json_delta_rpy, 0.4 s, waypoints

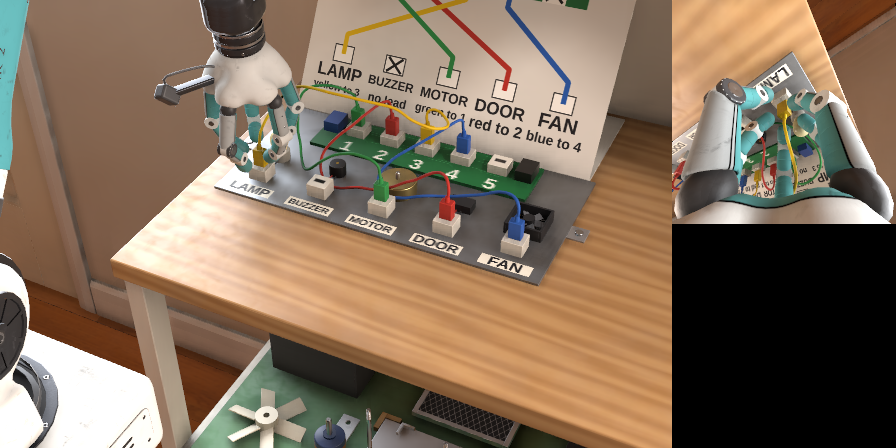R 612 76 873, 9 0 -100, 100 2 9, 41, tips 0 -33 147, 19 -6 147, 15 21 146, -15 21 147, -19 -6 147. Base. Camera -264 -532 1583, 68 39 -62, 47 -88 -4

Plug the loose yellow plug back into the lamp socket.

{"arm": {"position": {"x": -0.5, "y": 0.1, "z": 20.2}, "rotation": {"roll": 0.0, "pitch": 4.4, "yaw": -11.4}, "thumb": {"thumb_x": 0.0, "thumb_y": -0.1, "thumb_z": 0.5}, "index": {"index_x": 0.2, "index_y": -0.3, "index_z": 0.5}, "middle": {"middle_x": 0.2, "middle_y": 0.0, "middle_z": 0.0}, "ring": {"ring_x": 0.4, "ring_y": 0.6, "ring_z": 0.0}, "little": {"little_x": 0.3, "little_y": 0.2, "little_z": -0.2}}, "base": {"forward": 0.1, "left": 0.0, "turn_left": 0.0}}
